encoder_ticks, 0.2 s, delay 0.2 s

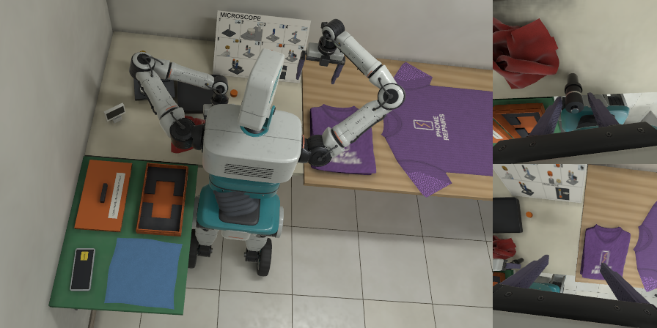R joints 152 43 -122 101 -46 98 -131, 377 -227 362, 0 0 -100, 0 -100 0, 128. L joints 99 41 -108 132 -66 73 -86, 200 118 89, -43 -8 -90, 18 -98 0, 64. Torso joints 336. Base. Camera -817 94 1789, 48 -5 -88, 8 -99 10
3779,2536,664,3200,1524,3160,554,128,3175,2512,817,3552,1293,2879,1067,64,336,0,0,2048

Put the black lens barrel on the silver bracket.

3779,2536,663,3200,1524,3160,554,128,3175,2512,817,3552,1293,2879,1067,24,336,0,0,2048
